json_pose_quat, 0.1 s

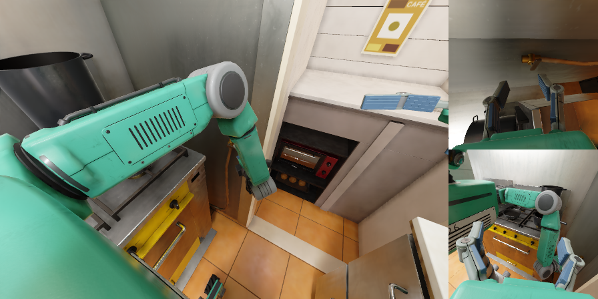R 381 -61 1275, -42 90 -15, 90 40 -16, 116. L 587 244 907, 67 72 -17, 5 -27 -96, 54. Base. Head 30 42. Camera 117 40 1382, 64 37 -67, 50 -87 0
{"right": {"position": [0.381, -0.061, 1.275], "rotation": [0.578, -0.457, -0.604, -0.303], "gripper": 0.116}, "left": {"position": [0.587, 0.244, 0.907], "rotation": [0.570, -0.738, 0.199, -0.301], "gripper": 0.054}, "base": [0.000, 0.000, 0.000], "head": [0.525, 0.732]}

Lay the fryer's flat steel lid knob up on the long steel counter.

{"right": {"position": [0.381, -0.060, 1.275], "rotation": [0.578, -0.458, -0.604, -0.303]}, "left": {"position": [0.576, 0.244, 0.937], "rotation": [0.517, -0.780, 0.160, -0.315], "gripper": 0.057}}
